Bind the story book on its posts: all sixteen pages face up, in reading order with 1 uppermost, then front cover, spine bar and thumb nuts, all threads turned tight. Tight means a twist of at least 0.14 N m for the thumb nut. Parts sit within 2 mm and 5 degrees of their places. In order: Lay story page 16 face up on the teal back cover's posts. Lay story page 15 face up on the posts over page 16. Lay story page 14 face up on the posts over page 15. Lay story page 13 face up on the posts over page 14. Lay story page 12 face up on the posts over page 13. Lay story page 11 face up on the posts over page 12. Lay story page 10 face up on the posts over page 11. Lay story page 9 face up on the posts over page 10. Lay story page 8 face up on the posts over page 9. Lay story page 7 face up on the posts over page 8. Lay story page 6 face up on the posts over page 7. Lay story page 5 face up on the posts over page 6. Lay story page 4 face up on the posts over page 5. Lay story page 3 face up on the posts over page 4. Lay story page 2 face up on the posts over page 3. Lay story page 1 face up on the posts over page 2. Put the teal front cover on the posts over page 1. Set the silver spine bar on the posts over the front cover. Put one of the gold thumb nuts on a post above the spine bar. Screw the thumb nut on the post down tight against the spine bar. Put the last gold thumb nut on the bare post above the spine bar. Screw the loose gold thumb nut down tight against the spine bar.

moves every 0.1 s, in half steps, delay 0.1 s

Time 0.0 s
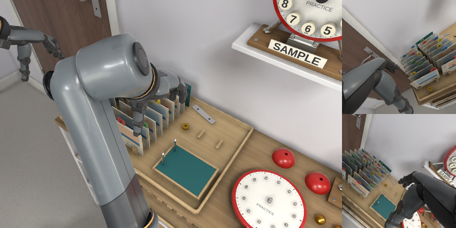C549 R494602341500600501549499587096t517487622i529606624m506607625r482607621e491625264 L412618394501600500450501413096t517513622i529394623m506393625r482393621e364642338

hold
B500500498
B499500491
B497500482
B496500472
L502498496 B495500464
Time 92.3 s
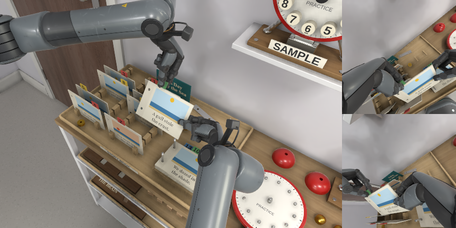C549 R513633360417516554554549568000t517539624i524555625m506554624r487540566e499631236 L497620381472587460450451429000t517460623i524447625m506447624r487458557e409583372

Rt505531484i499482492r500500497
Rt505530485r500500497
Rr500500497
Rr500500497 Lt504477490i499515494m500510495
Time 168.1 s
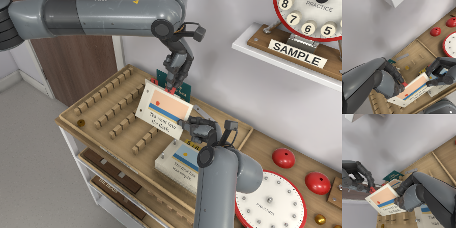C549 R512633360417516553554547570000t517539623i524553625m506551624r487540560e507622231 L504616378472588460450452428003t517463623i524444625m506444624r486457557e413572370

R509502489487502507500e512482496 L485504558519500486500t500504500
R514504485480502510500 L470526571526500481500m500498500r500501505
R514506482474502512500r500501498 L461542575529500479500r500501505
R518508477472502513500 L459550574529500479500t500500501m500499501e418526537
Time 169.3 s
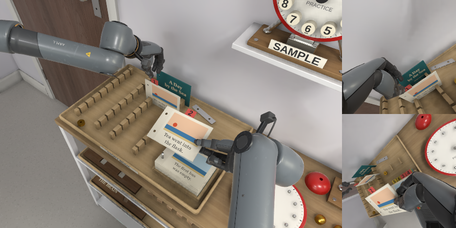C549 R525639345414522546535591521000t517539623i524553625m506551624r487542556e516608234 L488642417506599508443510419012t517467624i525439625m506439625r487460567e380586382

R520532476471502514500 L500506500
R516536478474502512500
R514536482477500509500
R512528486483500507500
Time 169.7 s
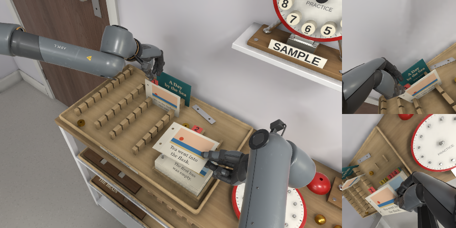C549 R528646341413522543527596504000t517539623i524553625m506551624r487542556e517607238 L488643417506599508443510419012t517467624i525439625m506439625r487460567e381587382

R506522491489502505500
R502512496494502502500
hold
hold
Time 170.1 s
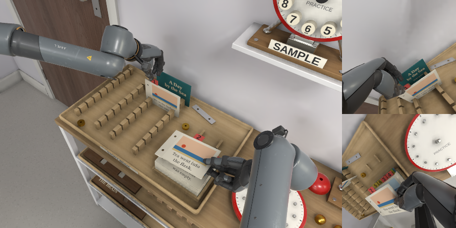C549 R529650339412523542523597497000t517539623i524553625m506551624r487542556e517607241 L488643417506599508443510419012t517467624i525439625m506439625r487460567e381587382

R499500498
hold
R499506498503500500500
R497514500504500499500
R497512500
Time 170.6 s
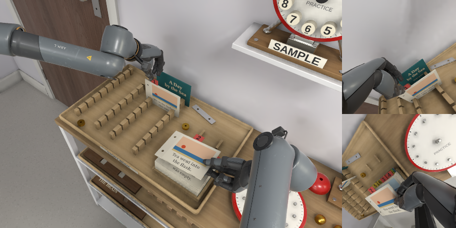C549 R529651339412522542524597498000t517539623i524553625m506551624r487542556e516607241 L488643417506599508443510419012t517467624i525439625m506439625r487460567e381587382

hold
R500500500
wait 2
R500504500i498480491m500487493r500501500 L500510500
R500508500502500499500 L502520499
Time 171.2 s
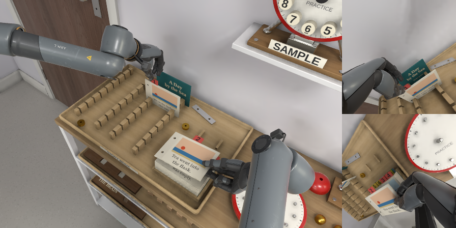C549 R529652339412522543524597498000t517539623i524553625m506551624r487542556e516608241 L488643417506599508443510419012t517467624i525439625m506439625r487460567e381587382

R500510500 L502528499
R500510500 L500530500t500496500i500503500m500504500
R500512500 L498522501t500494500i500505500m500506500
R498510501 L500510500t500494500m500506500
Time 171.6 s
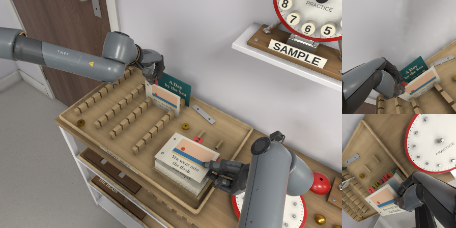C549 R529654339412523543524597499000t517539623i524552625m506551624r486543556e516609241 L489649417506600508443510419009t517466624i525440625m506441625r487460567e381590381

L500504500t500494500i500505500m500506500
Lt500495500i500505500m500505500
Lt500498499i500502500m500502499
Lt502486495i500505498m500507496r500500499
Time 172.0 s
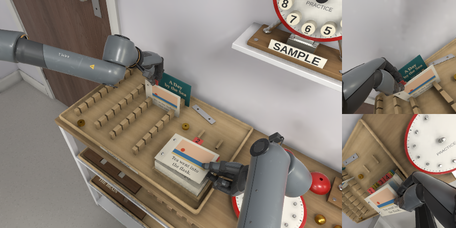C549 R529655339412523543524597499000t517539623i524552625m506551624r486543556e515609241 L489649417506599508443510419000t516462625i524445625m506446626r487460567e382590381

Rt504523490i499485493m500490495 L498498501t504474488i499510495m500512493r500500497
R500500500499500498500t501508497i500495498m500497498 L500480500t505467482i499515492m500516490
R497500500498500497500t500499500i500501500m500501500 L500458500t505468483r500500497
R494498499495500494500t500499500i500501500 L500434500t505469484i499516493m500517490r500500497e495466506
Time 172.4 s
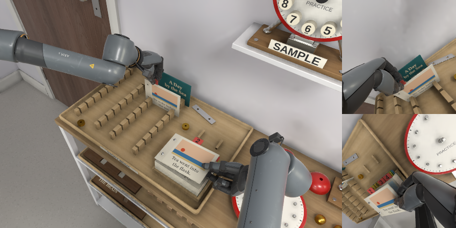C549 R529656339413523543525597499000t517538623i524553625m506552624r486543556e515609241 L489648417506600508443510419000t516459623i524446624m506446625r487460564e381590381

R496498498495500494500t500499500i500502500m500502500 L500418500r500500497e496456508
R497498500495500494500t500499500i500502500m500502500 L500406500r500500497
R497498500495500494500t500495500i501509501m500507500r500499502 L500402497
R502498499493500490500t500494500i501511500m500507500r500499505 L504406485494500505500m500516491r500499497
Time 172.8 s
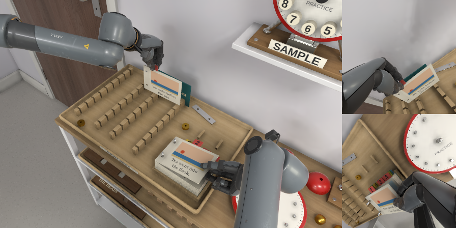C549 R528656339414529542529596495002t517536623i524555625m506554624r486543556e516609240 L489632417506599508443510419000t516459623i524446624m506446624r487460561e380581383

R505502496488500484500t500496500i501506499r500497506 L508424467487500509500
R508506494486500478500t500499500i500501499r500498506 L515458449479500515500
R513508491485500476500t500501500i500498499m500502500r500499505 L519492437472500520500r500499498e549480492
R518506487486500481500i500498500m500501500r500500504 L521508430471500521500e552486487
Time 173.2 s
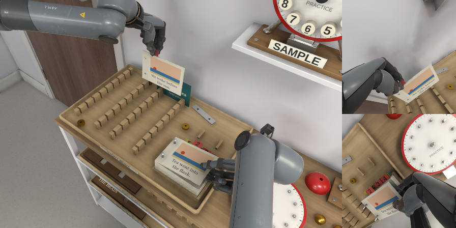C549 R529656338418542539540591488014t517531623i525563625m506561624r487540563e517606240 L490616410500600499442499418000t516459623i524446624m506446625r487459558e384574382

R519498486491500487500t500498500i500501500m500503500e504494502 L520510432471500521500e554492483
R514488492501498492500i500502500e506486488 L520510432471500521500
R506478498514496495500 L519508434472500520500
R506464501525494494500 L517508441476500518500
